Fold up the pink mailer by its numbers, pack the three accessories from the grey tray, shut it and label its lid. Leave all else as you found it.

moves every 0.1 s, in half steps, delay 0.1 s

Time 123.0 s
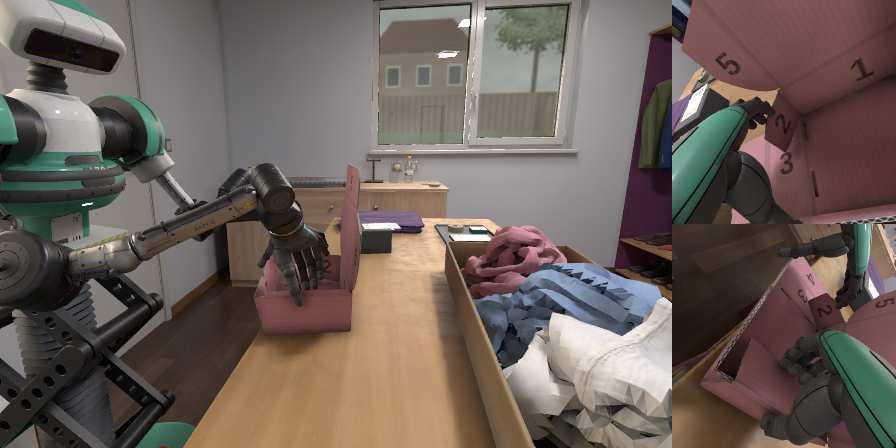C512 R480564406522597494496507600053t515512624i520582625m504579625r487575622l472577609e400538363 L473567457509600502405509470096t514532611i522375612m504377614r488376610l471380590e399553514

hold
hold
hold
R501504498506500501500
R502502496513500502500
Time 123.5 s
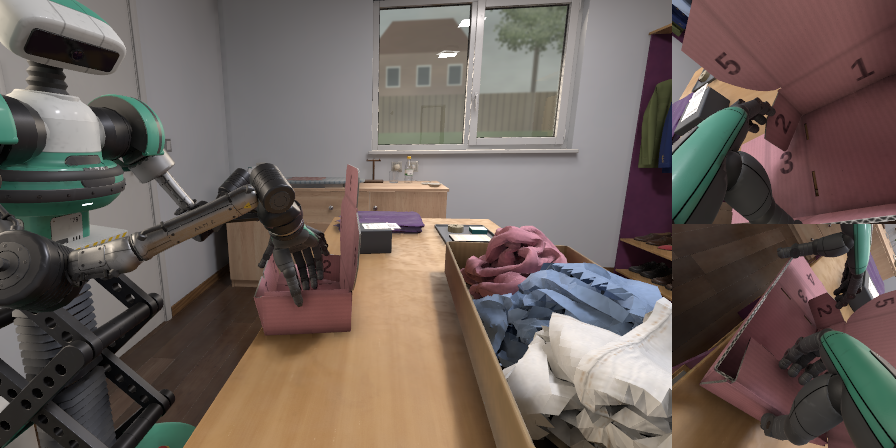C512 R480564406522597495495506600053t515512624i520581626m504579625r487575622l472577609e400538363 L473567457509600502405509470096t514530612i522375612m503376614r488381614l472384594e399553514

R502500496515500501500 L505510503i499504502
R504498497515500501500 L507506504500500504500
L507504504t501495503i499505502r500501501l500501501
L507502504i499505503m501503502r500502501
L507500504500498504500t500496502
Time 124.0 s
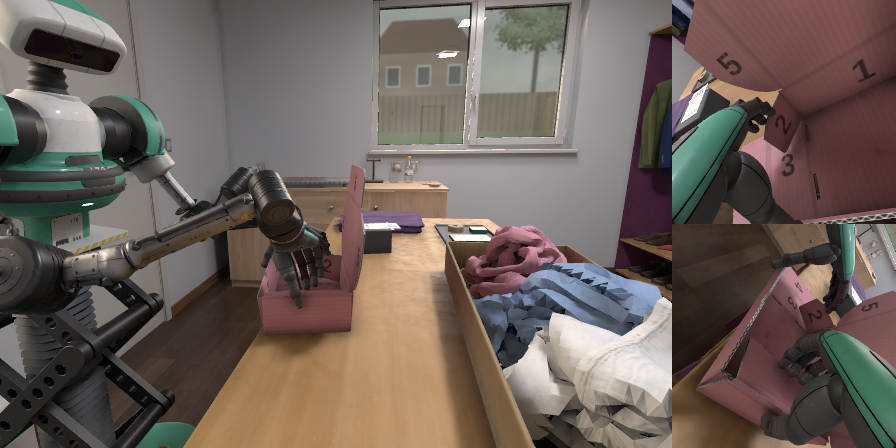C512 R481563405521598506495495600053t515512624i521581626m504579625r487575622l472577609e398540363 L474567458508600502405509470096t515527614i522376612m503377614r488381615l472385594e400553514

L507498504l500501501
L508498502497500505500i499504502m501503501r500501501
L506496501t500497501i499504502m501503501l500502501
L504498502r500501501
Lt500498501m501502501r500501501
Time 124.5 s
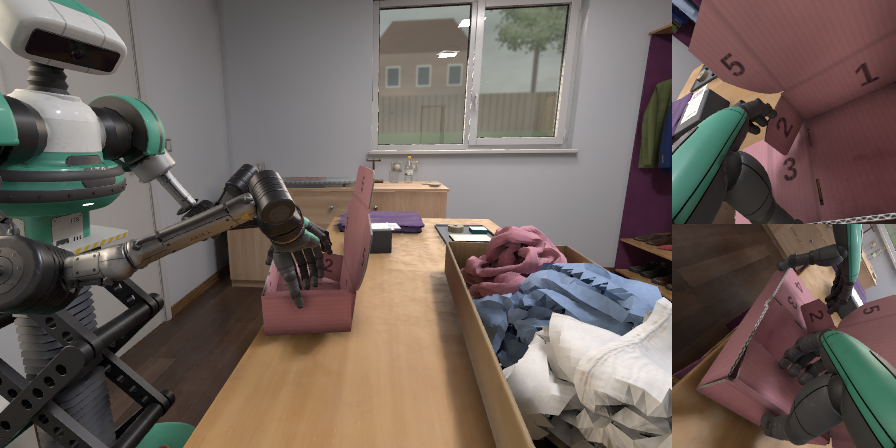C512 R481563405521598506495495600053t515512624i521581626m504579625r487575622l472577609e398540363 L476565458507600501405507470096t515524616i522379614m503379615r488383616l472387596e401552513

Lt500498501i499503502m501502501r500501501l499500501
Li499504502
Lt500498501m500502501r500501501l500501501
Lt500497502i499505503m500503502r500501501
hold
Lr500501500
R497500501 Lt500497501r500502500l500501501
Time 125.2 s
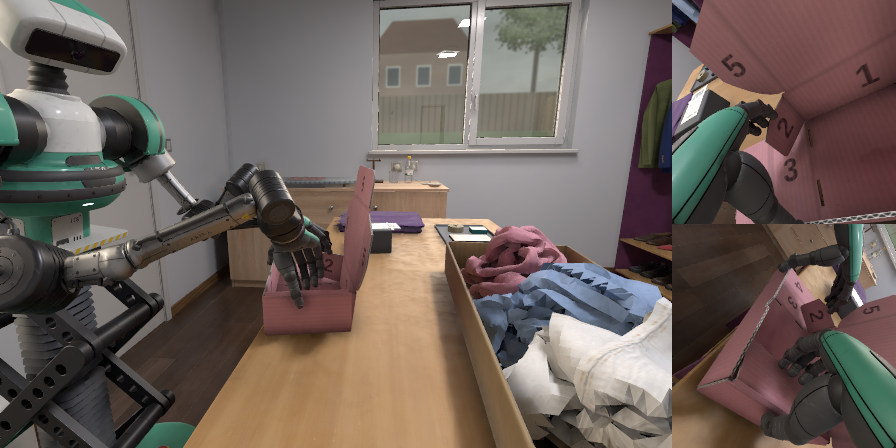C512 R481563405521598506496495600053t515512624i521581626m504579625r487575622l472577609e398540363 L476565458507600501405507470096t515522617i522380615m503381617r488385618l472388597e401552513

R495500502 Lt500497501i499505502m501502501
Lt500496502i499506503m501503502r500501501l500502501
Lt501497501
Ll500501501
Lt502497501i498506503m500503501r499501501
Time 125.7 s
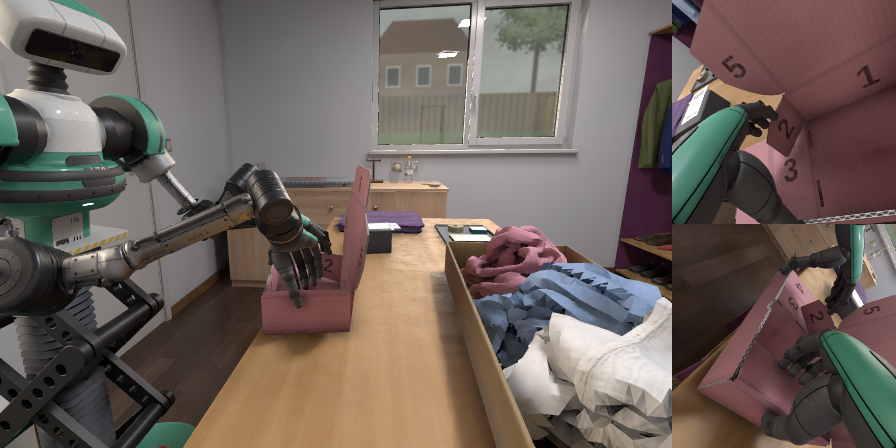C512 R480563406521598506496495600053t515512624i520581626m504579625r487575622l472577609e398540362 L476565458507600501405507470096t514519618i522381616m504382618r488387618l472390598e401552513

Lt501495502i498507503m500504501l500501501
L497506501t501493503
L496508500t500493503i499507503r500501500
Lt500493503m501503502
L497508501i499507503
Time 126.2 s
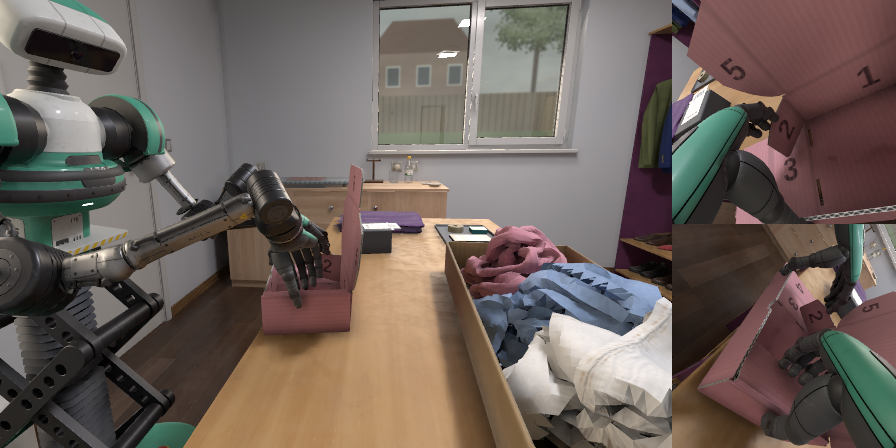C512 R480563405521598506496495600053t515512624i520581626m504579625r487575622l472577609e398540362 L476565458507600501405507470096t515516620i522383617m503385619r487388619l472391599e401552513

L497510501t501494502i499507504m501503502r500501501l500501501
L497510501m501503501r500502501l500502501
Lt501497501l500502502
Lt501499500m501503501r500503501l500502501
Lt501501500i499505502m501502501l500501501
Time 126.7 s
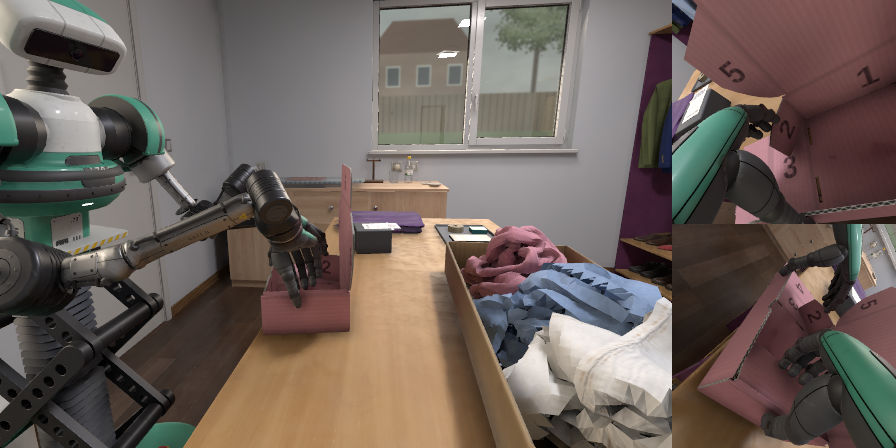C512 R480563405521598506495495600053t515512624i520581626m504579625r487575622l472577609e398540362 L475565458508600501405508470096t515513621i522385619m503387621r487390620l472393600e401552513

Lt500502499i499504502m501501501l500501501
Lt500502500r500501501l500501501
Lt500502500
Lt501501500
Lr500501500l500501501
R502502501497500501500
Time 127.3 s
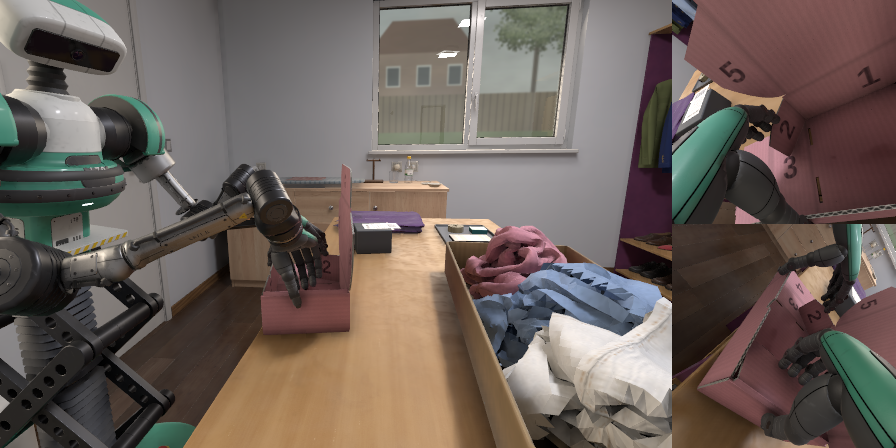C512 R480563406521598506495495600053t515512624i521581626m504579625r487575622l472577609e398540362 L475565458508600501405508470096t515517620i521385619m503386621r487393621l472395602e401552513

R502502501490502502500
R501504503481504502500 Lt500501500
R501504503474506502500
R503506504470506502500t500501500
R503508504470506502500r500499500l500499500
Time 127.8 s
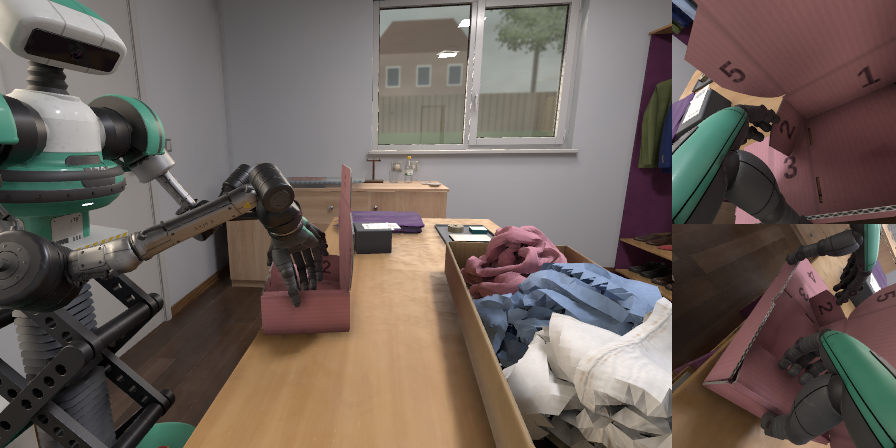C512 R480564405519598490499511599052t515513624i521581626m504579625r487575622l472577609e399539363 L475565458508600501405508470096t514518620i522385619m503386621r487393621l472396602e400552513

R502510501477504502500
R503510499486502502500m500501500r500506500l500506500
R502512496
R503512495500500500500
R504512493505498498500
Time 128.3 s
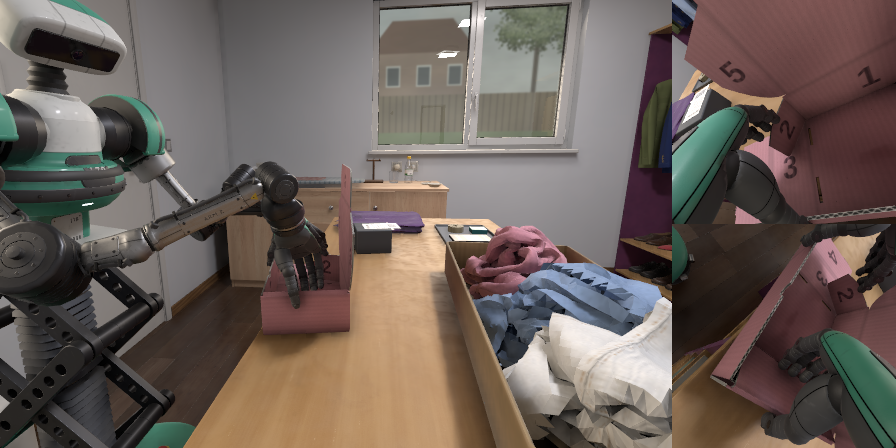C512 R480566405517595475501525597052t515513624i521581626m504580625r487580622l472582609e402536364 L475565458508600501405508470096t514518620i522385619m503386621r487393621l472396602e401552513

R504512493508498497500r500497500l500497500
R504512493510498498500r500500499l501500500
R504512493510498498500
R504508493507500499500r500502500
R502504496503500499500
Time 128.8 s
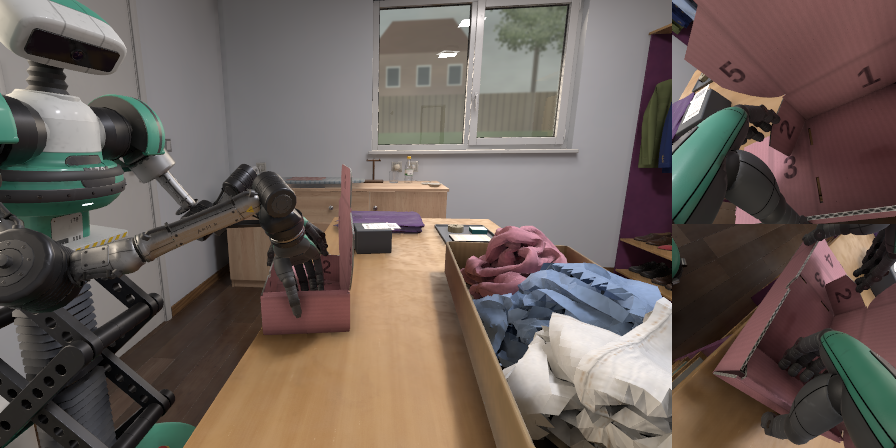C512 R480569403520596482500518598052t515513624i521581626m504580625r487580621l473583609e400538363 L475565458508600501405508470096t514518620i522385619m503386621r487393621l472396602e401552513

R503502499i501499499
R503502499500500500500
hold
Ri500499500 L502500501500500500500
hold
Lm500502501
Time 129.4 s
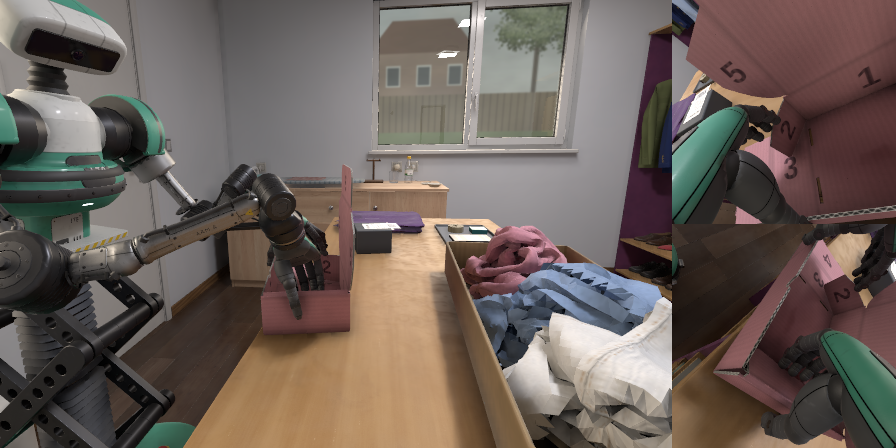C512 R481569403520597484500517599052t515513624i522581625m504580625r487581622l473583609e399539363 L475565458509600502405509470096t515518620i521387620m504387622r487393621l472396602e400552513

Ri500498501 L500502500i500502501
R500500500
hold
R501502498503500499500i499498500 L500504500
R502506496507498499500 L500506500500500504500
R502510492510498498500 L500508500499500506500
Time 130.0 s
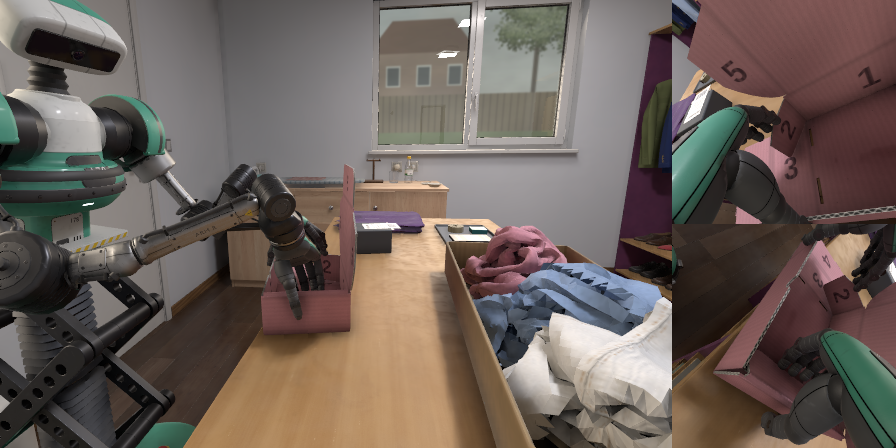C512 R481569403520597485500515599052t515513624i521580626m504580625r487581622l473583609e399539362 L475565458509600502405509470096t515518620i521387620m503387622r487393621l472396602e400552513

R505512491511498497500 L500510500501500507500
R504512493511498497500i500499500 L500512500501498507500
hold
L500512500499500506500t500499500i500504502m501503501r500501500
hold
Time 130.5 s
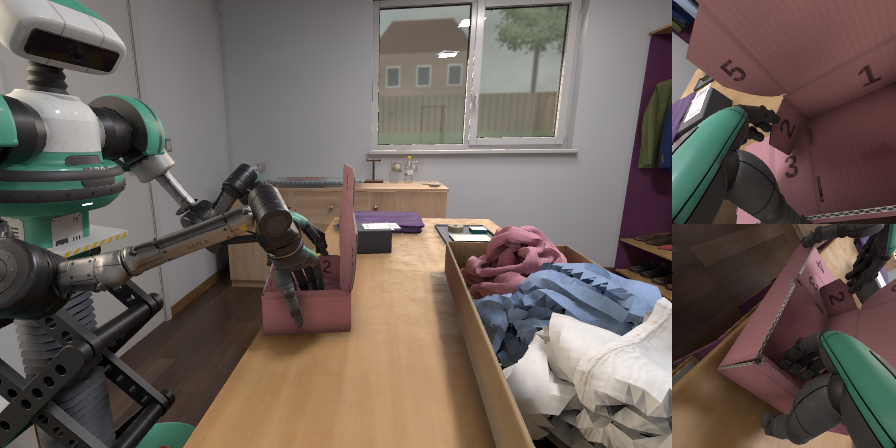C512 R481571402523597493498507600052t515513624i521580626m504580625r487581622l473583609e397540361 L475565458508600502405508469096t515517620i521385620m503386622r487394621l472396602e401552513

hold
hold
hold
R504502500i501500499
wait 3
R508504497t500504500m500496500r500495500l500497500
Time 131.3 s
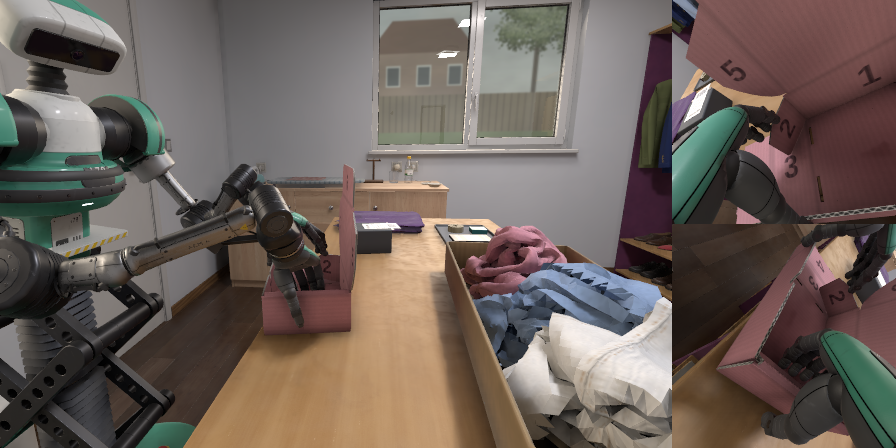C512 R481571402523597493498507600052t515513624i521580625m504580625r487581622l473583609e397540361 L475565458508600502405508469096t515517620i521385620m503386622r487394621l472396602e401552513

R512508495502498501500t500505500i500500501l500496500
R513510496t500505500m500496500r500495500 Lt500502499i500501500m501500499r500494497l500496498
R513510496t500504500m500501500r500495500l500496500 Lr500491496l500492494
R514510494t500504500r500495500l500496500 Ll500493495
R514510494r500495500l500496500
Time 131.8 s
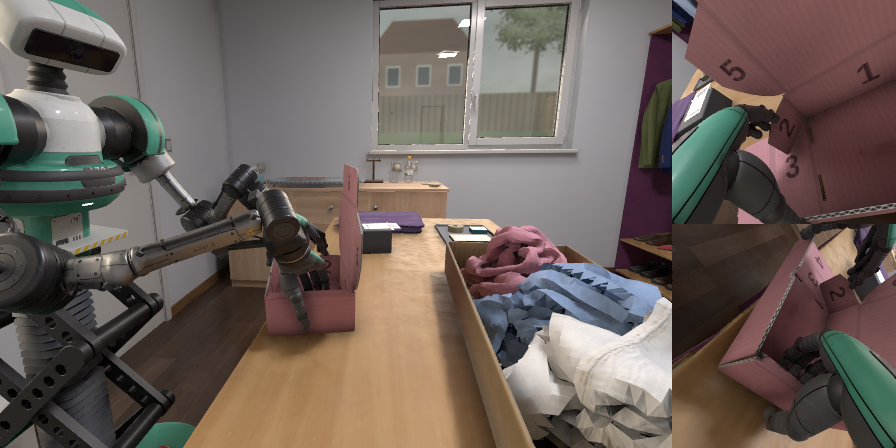C512 R484573401523597495497506600045t515519624i522581626m504578625r487575622l473578609e399539362 L475565458508600502405508469096t515519619i521384619m503384620r487388618l472392600e401552513

R514510494502500501500t500503500r500501500l500496500
R513510496t500503500r500501500l500496500
R509508496t500503500l500496500
Rt500503500l500496500
R502502496t499503500l500495500
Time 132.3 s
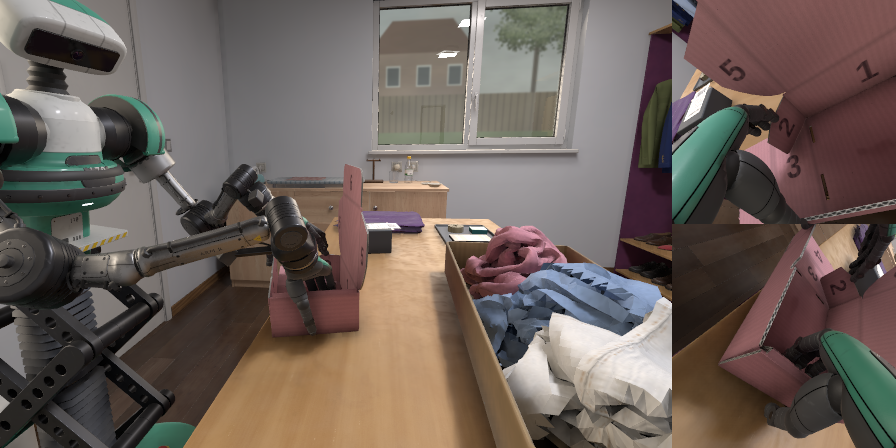C512 R487575400522597496497505600041t516524624i522580626m504579625r487575622l473571609e400538364 L475565458507600502405508469096t515519619i521383618m503384620r487386617l472389597e401552513

R502502496t499503500l500495500
R502500496t500503500r500499500l500500499
R503500495t500503500l500501500
R503502495500500500500t500503500
R503502495t500503500r500499500
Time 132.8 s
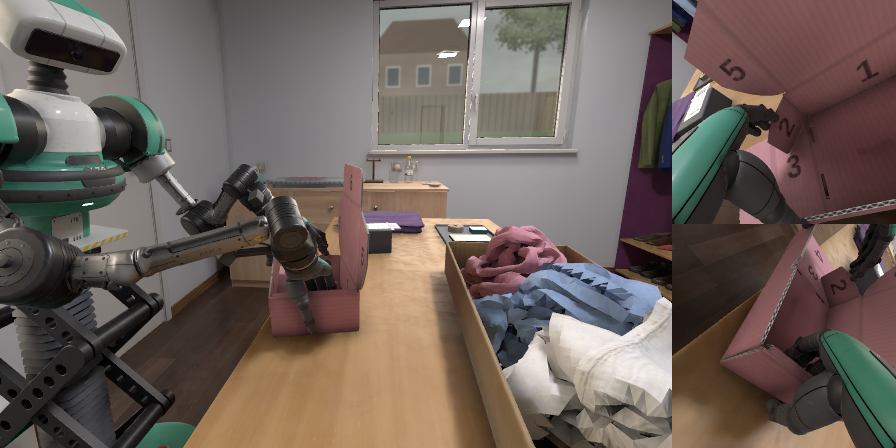C512 R487575399522597496497505600037t515528624i522580626m504579625r487576622l472571609e400538363 L475565458507600502405508469096t515519619i521383618m503384620r487386617l472389597e401552513

Rt500503500
R503500495t500503500
R501502494
R501502494t500502500r500499499
Rt500503500l500499500
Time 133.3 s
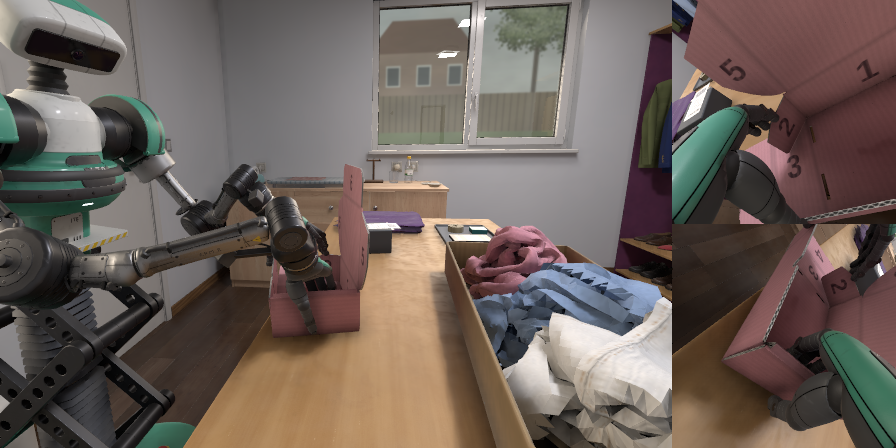C512 R487575398523597496497505600033t515532624i522580626m504579625r487577622l472571610e400538363 L475565458507600502405508469096t515519619i521383618m503384620r487386617l472389597e401552513

Rl500499500
Rt500503500r500499500l500499500
Rt500503500r501500500l500499500
hold
Rt500503500l500499500
hold
Rt500503500m500500501
Rm500500501
R501502498502500501500t499503500
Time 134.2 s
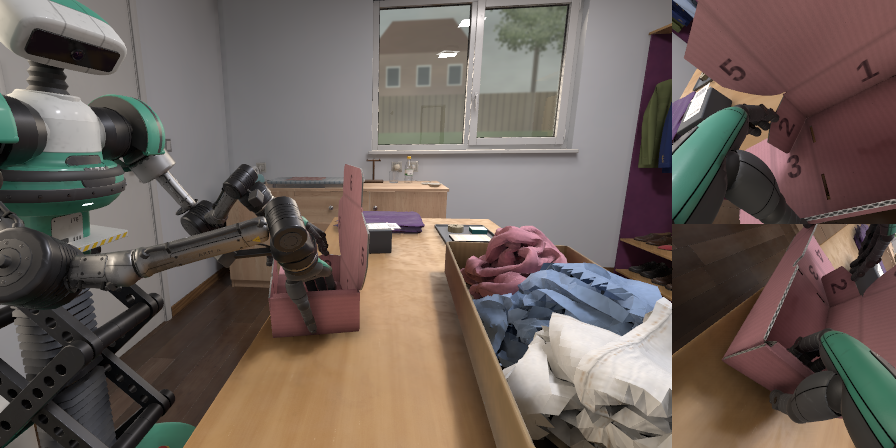C512 R487575398523597496497505600027t516539624i522581626m504580625r488578622l472573610e400538363 L475565458507600502405508469096t515519619i522383618m503384620r487386617l472389597e401552513

R501500498511500501500t499503500m500499500
R501498498520502501500t500506498i499496500m500497499l501504500
R502498496523502503500t502518492i499489499m500493498r500498500
R501500498521500502500t504527485i499484497m500491497r500496499l500501499
R502500501t504526486m500492498r500495499
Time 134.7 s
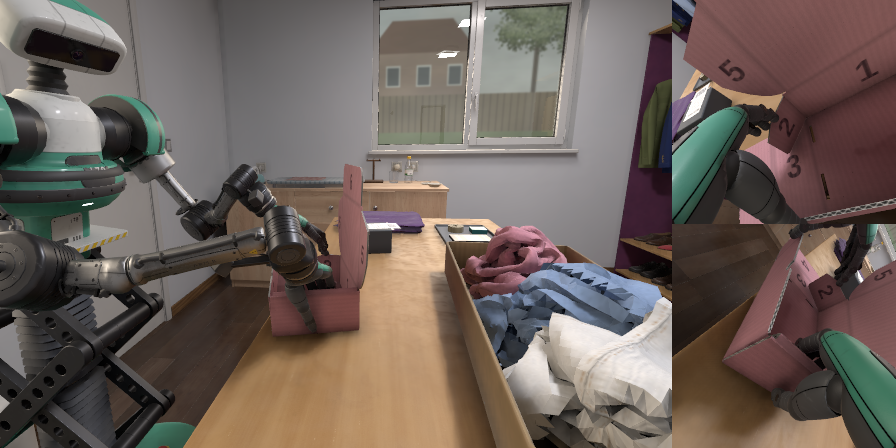C512 R487574397522597509497491600019t515543623i521577626m504578625r488578622l473577610e400538363 L475565458507600502405508469096t515519619i521383618m503384620r487386617l472389597e401552513

Rt503523488i500486497m500492498r500494499l499497500 Lt500501500
Rt503519491l500494500 Lt500501499i500505502
Rl500493500 Li500506502
Ri499489498m500494499r500495499 Li500507502m502503501
Rl500496500 Li500508503
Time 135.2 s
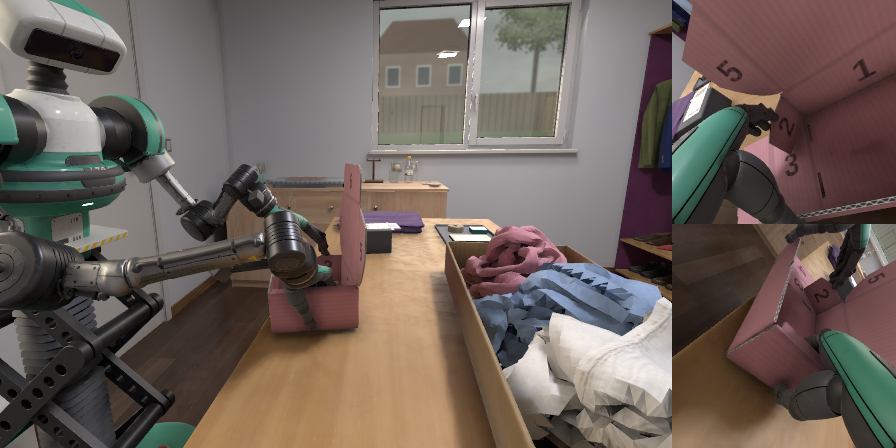C512 R487574398522597512497489599012t515547622i521573625m504575624r488576621l472575609e399538363 L475565458507600502405507469096t515520618i521382618m503384620r487386617l472389597e401552513

Rr500495499
R503500504491502500500i500490498 Li499509504
R502500505483502498500l499497500 Lm501502501
R502498505481502497500 Li499510504
R500500504483500498500t503520490i500489497l499497500 Li499510504
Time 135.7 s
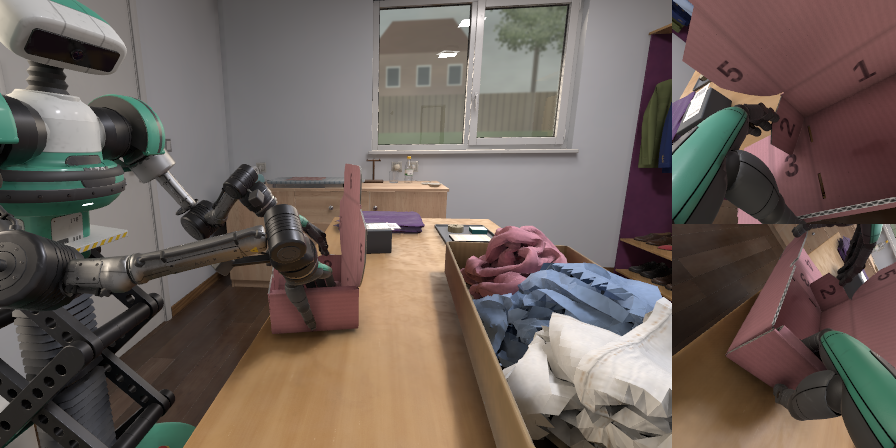C512 R487575398522597504497497600012t515547622i521573625m504574625r488574621l472574609e400538363 L475565458507600502405508469096t515520618i522383618m504386621r487386617l472389597e401552513

R501500503489500499500m500494499 Li499511504
R501500503r500496500 Li498511505
Rl500499500
Rt502520491 Li498512505
R501500503502502501500r500496499
R500500500510502503500i499490498r500495499 Li498512504
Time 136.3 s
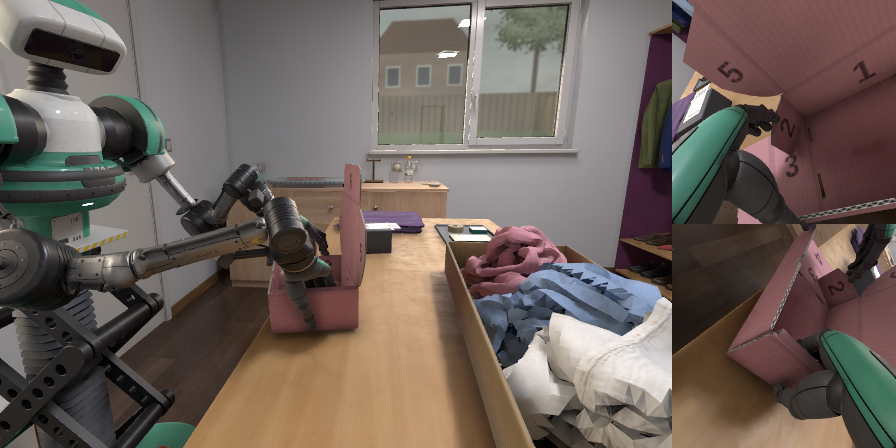C512 R487574398523597498497503600010t515547622i521572624m504573625r488573621l472572609e400538362 L475565458508600502405508469096t515520618i522384619m504386621r487386617l472389597e401552513

R501500498517500502500t502521490i499488498m500494499l500497500 Li498513504
R501502498520500501500l500495500
R501502498520500501500
Rm501494498 Lm500499500
R502498501504502500500 Li498512504
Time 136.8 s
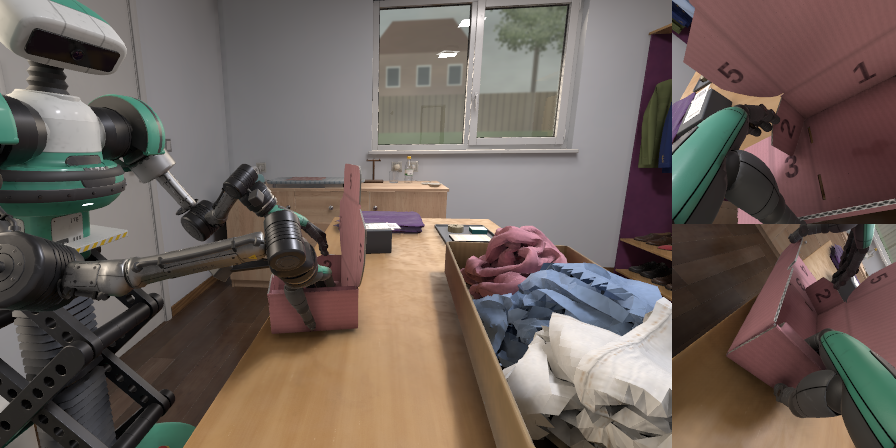C512 R486575397521597511496490599009t515548622i521570625m504572625r488573621l472573609e399538363 L475565458508600502405508469096t515520618i521386619m504387621r487386617l472389597e401552513

Ri500490497
Rm500495498 Li499512504
R502500501498502499500
R501500503491502500500
R501500503483502498500
R501500503481502497500 Lm501500499
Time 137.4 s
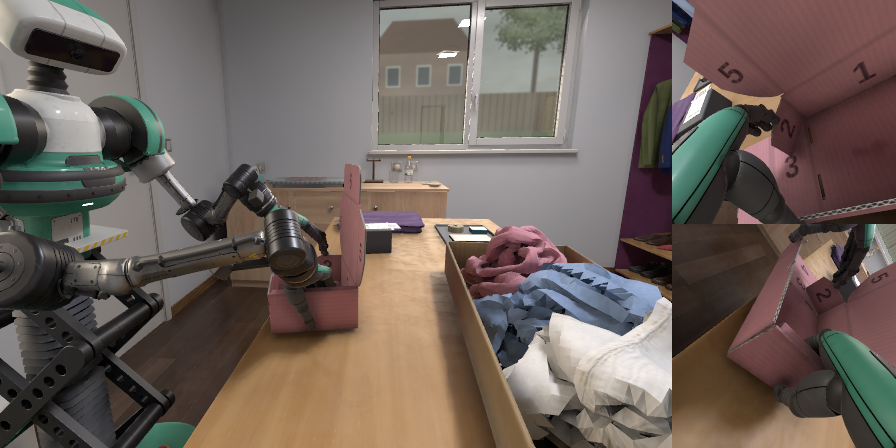C512 R486574397521597510496490599008t515548622i521570625m504572625r488573621l472573609e400538363 L475565458508600502405508469096t515520618i521386619m504386621r487386617l472389597e401552513

R501500503483502498500r500495499l500497500 Li499513504
hold
Ri500489498m500495499l500497500
Rt502520491
Rr501495499
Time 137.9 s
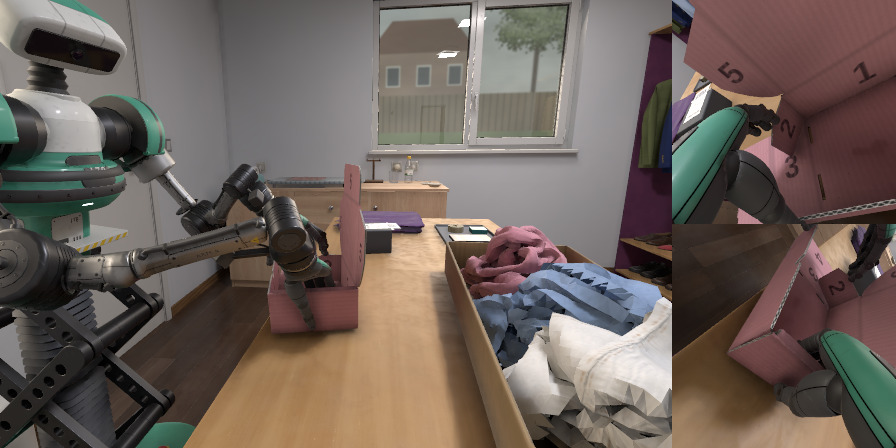C512 R486574397522597497497503600008t515548622i521570625m504571625r487572621l472571610e400538362 L475565458508600502405508469096t515520618i521386619m505386620r487386617l472389597e401552513

Rt502521491i499489497m500495499 Lm500500501
R502500501506500501500t502521490l500497499 Li499513505
R501500498515500501500
R501500498520502501500t502522490 Lm499500500
R501502498521502502500m500494498l501495500
R501500498515502501500t503521490
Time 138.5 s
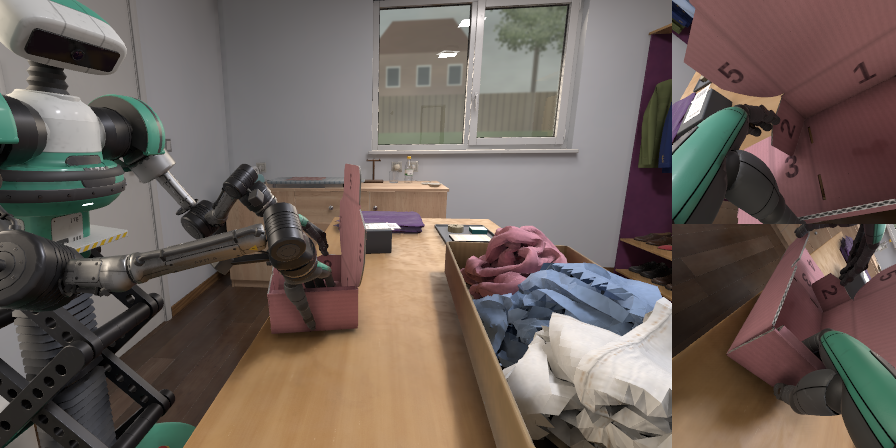C512 R486574397522597506497495600007t515548623i521569625m504571625r488572621l472572609e400538362 L475565458508600502405508469096t515520618i521386620m504386621r487386617l472389597e401552513

hold
Rm500495498l500494499
hold
R502500501 Lm501500500
hold
Ri500490497r500494498 Li499513504
R502498501
hold
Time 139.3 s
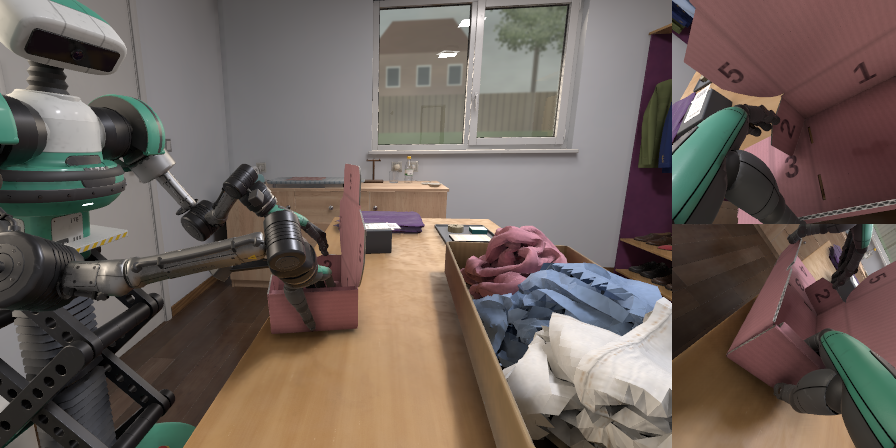C512 R486574397521597512497489599007t514548623i521569625m504571625r488572621l472573609e399538362 L475565458508600502405508469096t515520618i521386620m504385621r487386617l472389597e401552513

Li500513504
hold
hold
hold
R502504501t503518492i500492498m500496499r500495499
R501514503t502516493i500493498m500497499
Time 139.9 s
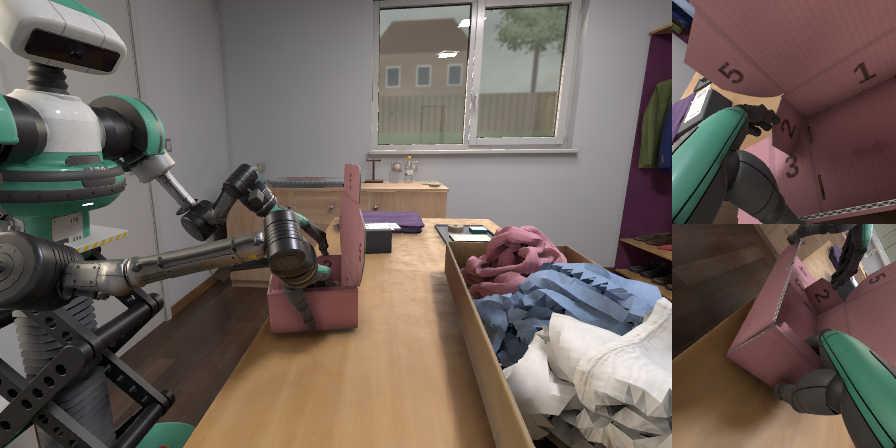C512 R486574397521597511497489599006t514548623i521569625m504571625r488572621l472573609e399538362 L475565458508600502405508469096t515520618i521386620m504385621r487386617l472389597e401552513

R499522502503502495500t502514493i500494498
R499520502504500484500t502514494i500495499l501494500
R497524501505500478500t502514494m500498499 Li498513504
R497526501506502476500t502514495m500499500
R497530501503502477500i500497499
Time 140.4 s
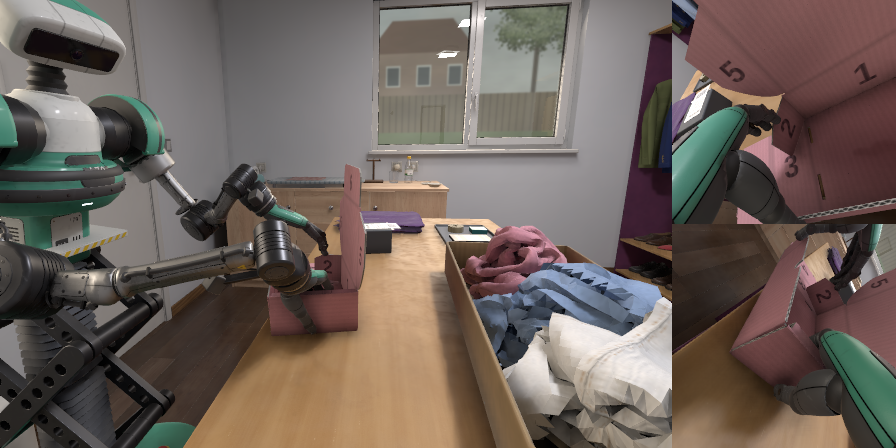C512 R486576397531594514495487599007t514547623i521568624m504570624r488571621l471572609e395542361 L475565458508600502405508469096t515520618i522386620m504385621r487386617l472389597e401552513

R497536501501500476500t503518492i499495499m501497499r500498500l501498500
R499538502501500480500
R499542502r500498500 L502512501i499511503
Rt502518492m500499500
R497544501 Li500508503
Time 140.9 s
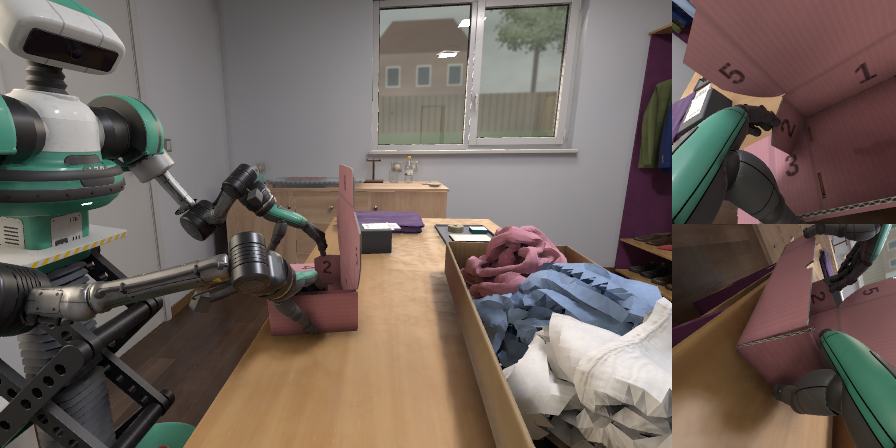C512 R486577397546588515495486599006t515547624i521566624m504568624r488570621l472571610e389546360 L475565458508600502405508469096t515520618i520389620m504385621r487386617l472389597e401552513

Ri500497500
Li500507503
hold
Li500507502
Li500507502
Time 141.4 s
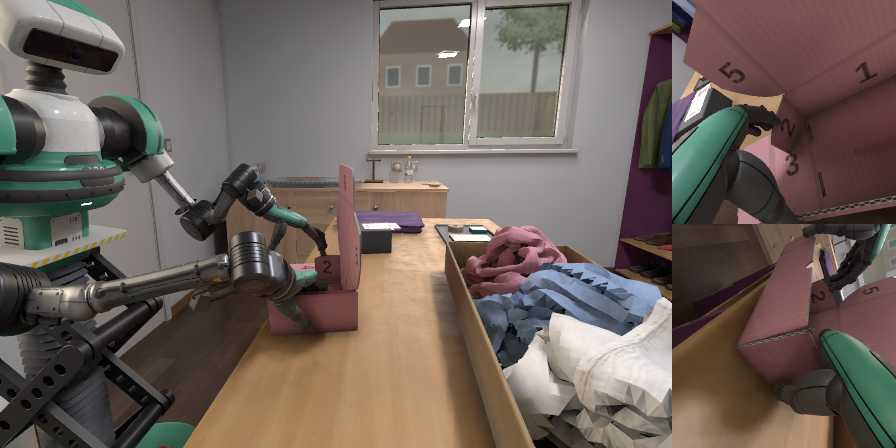C512 R486577397545588515495486599006t515547624i520566624m504569624r488570622l472572610e389546360 L474565458508600502405508469096t515520618i520388620m504385621r487386617l472389597e401552513

Li500506502
hold
Li501505502
hold
R499544502 Li501505502
R500548500
R500550500 Li501505502
R502550501501498494500 Li501504502
R501550503505498494500
R500550504505496494500
R500550504504496493500
